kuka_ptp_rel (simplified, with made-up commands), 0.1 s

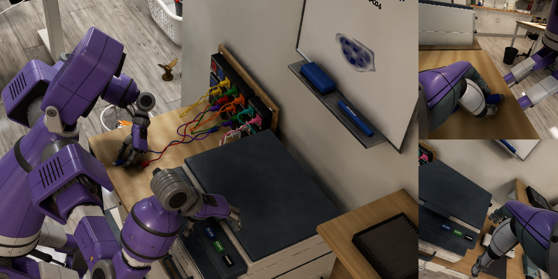R joints 63 87 30 99 -89 115 -172, 340 -481 459, 0 0 -100, 100 0 0, 96, tips 15 -12 123, 21 106 124, 4 106 125, -13 107 122. L joints 75 60 -71 96 119 -78 -52, 311 199 14, -64 -5 -77, -8 100 0, 15, tips 16 -26 124, 15 -68 125, 6 -43 74, -10 -40 66. Torso joints 364. Base. Camera -61 -1308 1675, 30 64 -71, 92 -38 4

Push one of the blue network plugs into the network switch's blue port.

L: GRIP(10.8)
L: SET_thumb({thumb_x 0.1, thumb_y -4.1, thumb_z 0.0})
L: SET_index({index_x 0.3, index_y 4.8, index_z 0.0})
